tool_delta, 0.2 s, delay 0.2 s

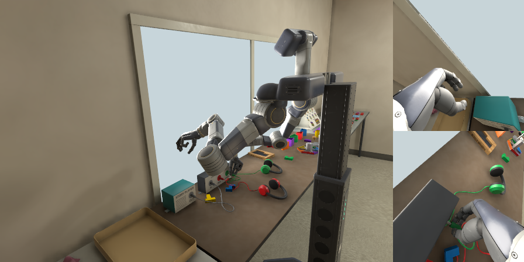R 204 669 1340, -25 94 -24, 68 34 65, 10, tips 15 32 124, 24 56 126, 7 57 125, -10 43 56, -22 41 51. L -88 388 1091, -33 94 8, 91 34 -22, 31, tips 15 -24 124, 24 -70 125, 6 -70 125, -10 -40 66, -21 -39 59. Base. Camera 1489, -2 25 97, 100 7 0

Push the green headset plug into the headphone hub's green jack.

R503500500500500500490t503517495i498490496m499492496r500500500l500500500 L500500500500500500501t500501500i499500500m500500500r500500500l500500500 B500500500
